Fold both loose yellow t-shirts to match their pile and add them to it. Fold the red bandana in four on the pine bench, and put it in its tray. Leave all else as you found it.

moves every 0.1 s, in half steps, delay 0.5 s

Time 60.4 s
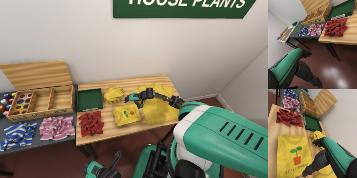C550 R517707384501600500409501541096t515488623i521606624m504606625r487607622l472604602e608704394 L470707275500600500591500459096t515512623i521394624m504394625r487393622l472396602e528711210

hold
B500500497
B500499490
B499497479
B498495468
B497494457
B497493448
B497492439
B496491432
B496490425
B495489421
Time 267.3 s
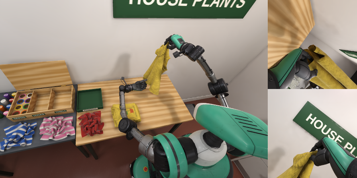C550 R562601432472574561469433568000t512541622i517554624m507545563r490543556l478541551e650635380 L547682429576435505443430457012t516473623i516435624m506457573r490460565l479461559e508689331

Li499497501
Lt500499500i500502500m501500500
Lt499499500i499501500m500500501
Lt500493498i501506498m499500500
Lt501484495i502514495m500500497r500500498l501500498
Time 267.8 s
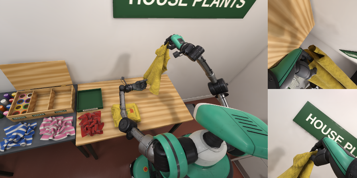C550 R562601432472574561469433568000t512541622i517554624m507545563r490543556l478541551e650635380 L547682430576435505443430457004t516467623i516440624m506457573r490460565l479461559e509689331

Lt500499500i500501500m499500500r500500501l501500500
Lt501494498i501506498m500500499r500500499l501500499
Lt501487495i502512495m500500497r500500497l500500498
Lt503476490i505523489r500500497
Lt503476489i505522489r500500497l501500497
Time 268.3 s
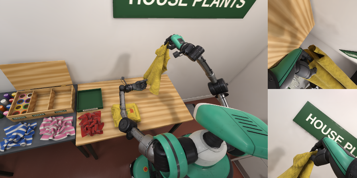C550 R562601432472574561469433568000t512541622i517554624m507545563r490543556l478541551e650635380 L547682430576435505443430457003t515466623i516441624m506457574r490460566l478461559e509689331

Lt503475488i505523488m500500497r500500497l501499498
Lt503474487i505524487m500500497l501499498
Lt504473487m500500497r500500497l500500498
Li505524487m500500497r500499497l500500498
L500500500t505472486i505524487m500500497l500500498
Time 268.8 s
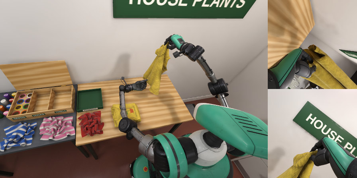C550 R562601432472574561469433568000t512541622i517554624m507545563r490543556l478541551e650635380 L547682430576435505443430457000t516460622i517447623m506456570r490460563l479461557e509689331

Lt504472486m500500497r500499498l500499498
Li505526486m500499498r499499498
Lt506472487m500499498
Lr499499499l500499499
Lr500498499
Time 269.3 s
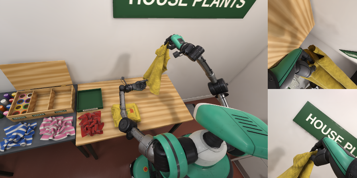C550 R562601432472574561469433568000t512541622i517554624m507545563r490543556l478541551e650635380 L547682430576435505443430457000t514461623i517448623m506456566r490459559l479460553e509689331

Lt508474487i504523486
hold
Lt508474487
Li504524486
hold
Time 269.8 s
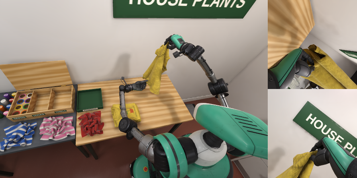C550 R562601432472574561469433568000t512541622i517554624m507545563r490543556l478541551e650635380 L547682430576435505443430457000t510457622i518451623m506455563r490458556l478459551e509689331

hold
hold
Lt509473487
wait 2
R502500499 L492496497503498503500
L485494495507496506500
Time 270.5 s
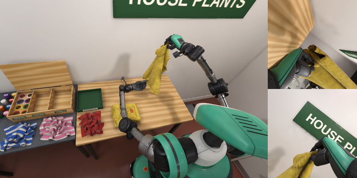C550 R562601432472574561469433568000t512541622i517554624m507545563r490543556l478541551e650635380 L547682430576435505443430457000t510457622i518452623m506455563r490457556l478458551e509689331

R504498499 L480494493508494510500
R503498497498502501500 L482494492509492511500
R504498499 L482492492509492511500i504524486
R504498499499502498500 L479492491509492511500
R506500500499502498500 L479492491511492511500
R507500497 L480490493512492513500t509472486
R507500497498502501500 L482488492512492513500
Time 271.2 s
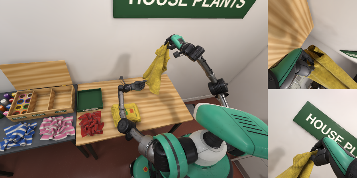C550 R563601432472574561469433568000t512541622i517554624m507545563r490543556l478541551e650635380 L544681429579439504448429452000t510457622i518452623m506455563r490457556l478458551e507689330

R508500499 L481488490510490513500
R508500499497502499500 L479490491512490513500
R508500499 L479488491512490514500i504524485
R509498501 L480486493512490514500
R511500500500502500500 L482486492512490514500
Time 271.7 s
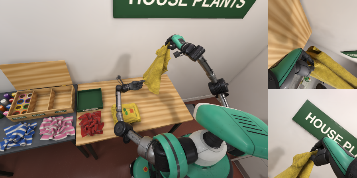C550 R564601431474575561470434569000t512541622i517554624m507545563r490543556l478541551e650635380 L539679427584447505459429442000t509457622i518452623m506455563r490457556l478458551e502689325

R511502500498502501500 L481486490512490514500
R511502500497502499500 L481486490513490516500
R511500500497502499500 L481484490513488516500
R513500499 L484482491515488516500
R515502500500502500500 L486482491515490516500
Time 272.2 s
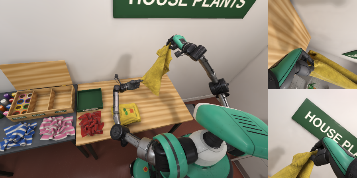C550 R566601432475576560471435570000t512541622i517554624m507545563r490543556l478541551e651635380 L534677425590457508473432432000t509457622i518452623m506455563r490457556l478458551e497688320

R515502500499504498500 L486482491513490516500
R515502500497504499500 L484482491513488516500
R515502500 L486480491515488516500
R515502500498502501500 L486480491515488516500
R516502502 L487480490514488518500
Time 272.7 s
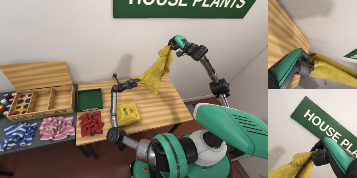C550 R569602432476577559472436572000t512541622i517554624m507545563r490543556l478541551e653635380 L530674423594468512489438422000t509457622i518453623m506455563r490457556l478458551e492687314

R518504501497502499500 L488478492514488518500
R518504501 L488476492516488517500
R518504501497502499500 L491478493516488517500
R518504501 L493478492516488517500
R520504501497504499500e519500499 L493476492516488517500
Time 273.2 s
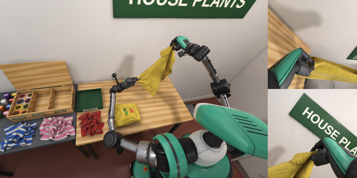C550 R573603432478578559473437573000t512541622i517554624m507545563r490543556l478541551e655636380 L526670421596479519505448415000t509457622i518453623m506455563r490457556l478458551e489685308

R520504501 L493476492516488517500
R520504503 L493474492516488517500i504523486
R520506503497502499500 L494474491516488517500
R520506503 L495474493513492521500
R522506502497504499500 L498474494510498524500
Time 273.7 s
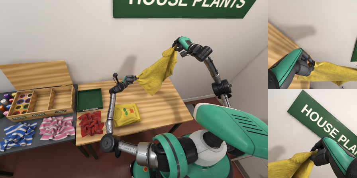C550 R577604432479579558474439575000t512541622i517554624m507545563r490543556l478541551e658637381 L524665420596492527522462410000t509456622i518453623m506455563r490457556l478458551e485682302

R523506504 L499472496510502526500
R522504502 L500472496510502526500
R522506502498502501500 L500472496510502526500
R522506502 L503472497509502527500
R522506502497502499500 L503472497508500525500
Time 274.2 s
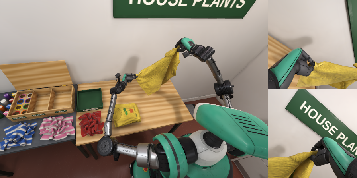C550 R582606433481580557475440576000t512541622i517554624m507545563r490543556l478541551e662637381 L522659418594504535535478409000t508457622i518454623m506455563r490457556l478458551e482679298

R523506504499502498500 L505470496510500524500
R523508504499504498500 L505472496510502526500
R523508504497504499500 L507472497510502526500
R523506504 L508472499508502525500
R523506504 L510472498508500525500
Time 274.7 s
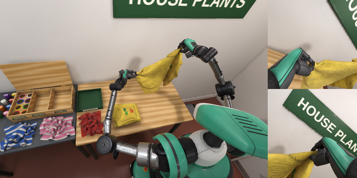C550 R588608434482581556477441577000t512541622i517554624m507545563r490543556l478541551e666639381 L522653418591522535537494407000t508456622i518454623m506455563r490457556l478458551e481675299

R522508502497502499500 L510472498510500524500
R525508503 L510472498510502524500
R523508504 L510472498510502524500
R523508504500502500500 L513474499507502523500
R523508504497504499500 L514474498509500522500
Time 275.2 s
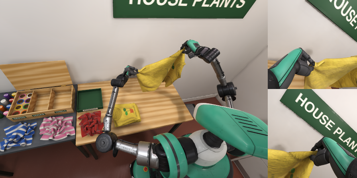C550 R594610435484582555478442579000t512541622i517554624m507545563r490543556l478541551e670641380 L523647417585538536535510407000t508456622i518454623m506455563r490457556l478458551e481671301

R522508502e517498495 L514472498509500522500
R522508502 L514474498509502522500
R522506502500502500500 L515476500507502523500
R523508504498502501500 L517476500506500521500
R523508504497502499500 L517476500508500520500
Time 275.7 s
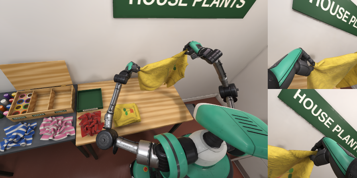C550 R600612436485582555479443580000t512541622i517554624m507545563r490543556l478541551e674643380 L526641417576552539530524408000t508456622i518454622m506455563r490457556l478458551e481668304

R520508503 L517478500508502520500
R520508503499502498500 L517478500508502520500
R520508503 L517478500507500519500
R520508503498502501500 L517478500507500519500
R519506503498502501500 L517478500507500517500
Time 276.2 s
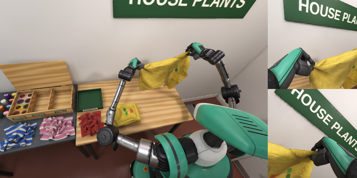C550 R605614436487583554481445581000t512541622i517554624m507545563r490543556l478541551e679644379 L529635417565563543524536410000t508456622i518455622m506455563r490457556l478458551e482664308

R519506503 L517482500505502517500
R518506501499502498500 L517482500507502517500
R518506501 L516482502507500517500
R516506502 L515482500506500515500
R514506503498502501500 L515486500505500513500
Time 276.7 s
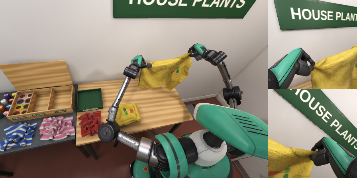C550 R611617437488584553482446582000t512541622i517554624m507545563r490543556l478541551e682646378 L533630417554570547516546413000t508456622i518455622m506455563r490457556l478458551e483661311

R510504503 L511492500
R504500500
hold
hold
L499498498
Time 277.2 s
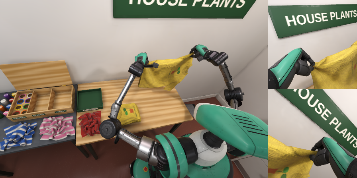C550 R615618438489584552482446583000t512541622i517554624m507545563r490543556l478541551e685648376 L537626418545574550509552415000t508456622i518455622m506455563r490457556l478458551e485658315

hold
L499498498
hold
hold
hold
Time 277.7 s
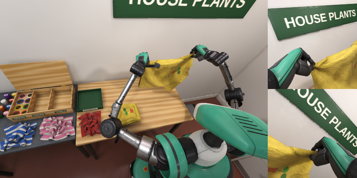C550 R616619438489585552483447583000t512541622i517554624m507545563r490543556l478541551e686648376 L538626418543574551508553416000t508456622i518455622m506455563r490457556l478458551e485658316

hold
R500500504 L499498503
R493500526503500501500 L492500527501500504500
R487500553504500500500 L484500552504498505500e512492525
R484502567507500501500e480500508 L482502568506498504500
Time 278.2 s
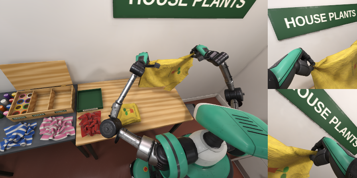C550 R616619438489585552483447583000t512541622i517554624m507545563r490543556l478541551e686648376 L537625418543574551508553416000t508456622i518455622m506455563r490457556l478458551e485658316

R483502569507500501500 L480502568508498503500
R485498564507500501500 L482500563508498503500
R485502560507500501500 L483502559508496503500
R486500557510500503500 L484500556508496503500
R486502557510500503500 L484502556508496503500
R487504555507500501500 L485504554508496503500
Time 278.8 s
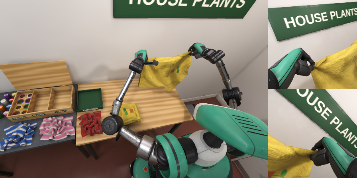C550 R614619447489583554483445582000t512541622i517554624m507545563r490543556l478541551e683649378 L535626426541574553507555417000t508456622i518455622m506455563r490457556l478458551e487656320

R489504552507500501500 L483504550506496504500
R489502548509500501500 L484502547506496504500
R488502546510500503500 L486502545508496503500
R489504543508500503500 L489504543508498503500
R490504540507500501500 L489504541508498503500
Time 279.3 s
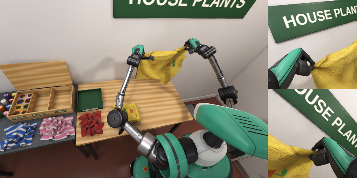C550 R610619463488580559484440578000t512541622i517554624m507545563r490543556l478541551e676649380 L531626442538572558507560421000t508456622i518455622m506455563r490457556l478458551e493656329

R492504538507500501500 L488504539509496505500
R491504536507500501500e484496502 L488506535509496505500
R492506533507500501500e486496502 L491506532508496503500
R491506532509500501500 L490506530506496504500
R492506529510500503500 L492504529506496504500
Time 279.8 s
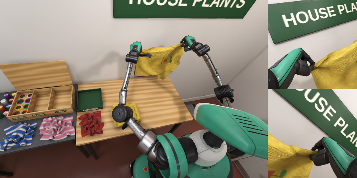C550 R607620476487576564485435574000t512541622i517554624m507545563r490543556l478541551e670649381 L527627455535570563507565424000t508456622i518455622m506455563r490457556l478458551e500655335

R495508526507500501500 L493508526506498504500
R494508524507500501500 L494508522508498503500
R493506520507500501500 L493506520508498503500
R494508517507500501500 L492508518508496503500
R495506515507500501500 L496508517506496504500
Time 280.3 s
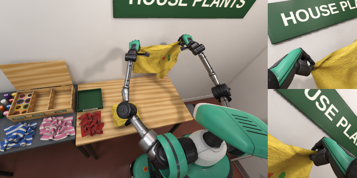C550 R604622485486572568485431570000t512541622i517554624m507545563r490543556l478541551e665648382 L524629464531567568507570428000t508456622i518455622m506455563r490457556l478458551e505654340

R497510514507500501500 L499510513506496504500
R498510512507500501500 L498510512506498504500
R499514509 L499514509505498502500
R499518507 L499516507503498501500
R500522504 L498522505501498502500
